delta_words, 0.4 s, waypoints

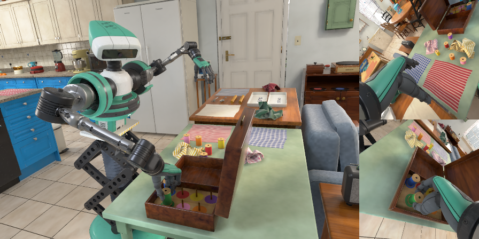R -87 486 703, 0 100 0, 51 0 86, 24, tips 14 26 125, 24 65 126, 6 66 125, -10 43 56, -22 42 51. L 106 259 1435, 0 100 0, -56 0 83, 96, tips 15 12 123, 21 -106 124, 4 -106 125, -13 -107 122, -28 -104 102. Base. Camera 564, -3 32 95, 100 9 0

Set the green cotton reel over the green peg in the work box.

R left 1 down 8 close 15t502516496i499492498m500493497r500500500l501499501 B500500500
